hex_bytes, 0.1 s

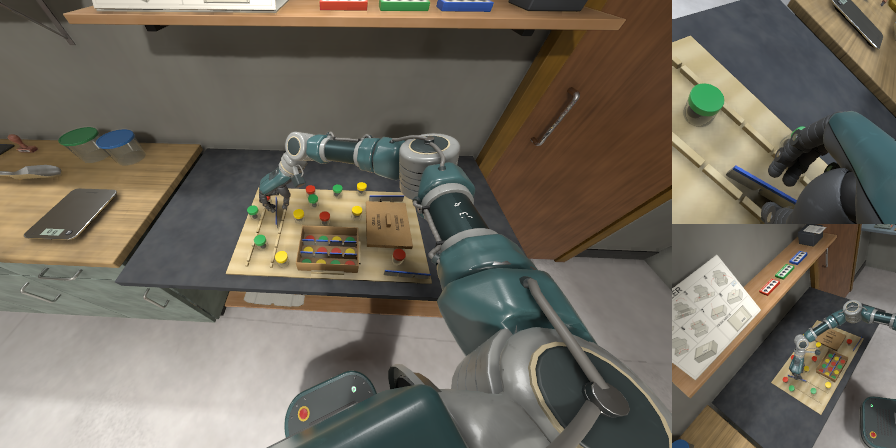R -185 532 485, 1 100 -1, -99 0 -12, 21, tips 15 29 124, 24 64 126, 6 65 125, -10 40 66, -22 39 60. Base. Head -21 52. Camera 607, 0 79 61, 100 0 0

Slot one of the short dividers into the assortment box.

7A68458657FB8057EAC83800800800800800800800800800800800800800800800800800800800800
